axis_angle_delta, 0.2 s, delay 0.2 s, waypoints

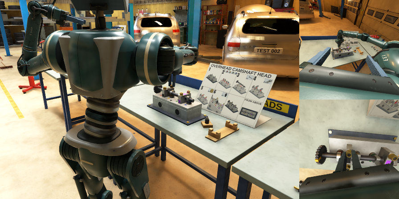R 608 -68 153, 0 0 -100, -13 -99 0, 16. L 239 270 531, 55 -77 -31, -81 -58 0, 110. Base. Camera -661 -530 554, 84 41 -35, 43 -90 -1

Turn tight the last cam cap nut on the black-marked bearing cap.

right position: -0.1 0.1 0.1; rotation: 0.00 0.00 -1.00 50.1; gripper: 0.9
left position: -0.1 0.0 0.1
base: 0.0 0.0 0.0
